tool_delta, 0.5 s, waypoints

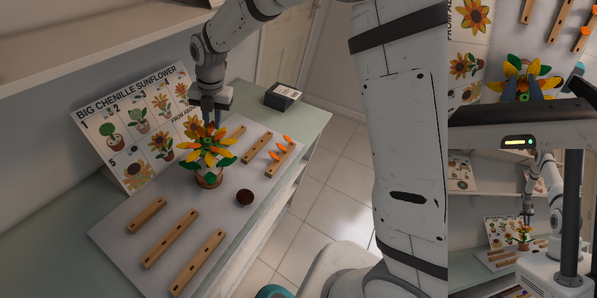R -27 434 535, 1 100 3, 97 -1 -24, 22. Base. Camera 644, 1 71 70, 100 -2 0

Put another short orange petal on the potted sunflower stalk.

R499500508500500500480 B500500500
